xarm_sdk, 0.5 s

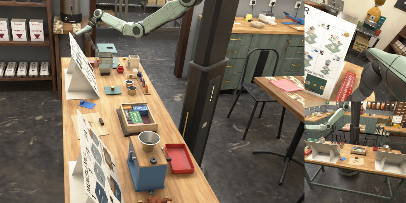R 736 256 129, -21 17 -96, 62 78 0, 115, tips 20 -30 137, 27 142 138, 5 143 139, -16 144 134. Base. Camera -859 1421 883, 53 -68 -50, -74 -66 11
arm.set_servo_cartesian([735.7, 255.5, 128.8, -179.9, -15.6, 141.4])
arm.set_gripper_position(850)
arm.move_thumb(19.6, -30.2, 137.3)
arm.move_index(27.2, 142.1, 137.8)
arm.move_middle(5.4, 143.0, 139.0)
arm.move_ring(-16.4, 143.6, 134.5)
base.move(0.0, 0.0, 0.0)

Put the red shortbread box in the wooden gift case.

arm.set_servo_cartesian([739.5, 255.7, 100.3, -180.2, -12.5, 144.2])
arm.move_index(27.3, 142.2, 137.7)
arm.move_middle(5.1, 142.7, 139.4)
arm.move_ring(-16.5, 143.7, 133.8)
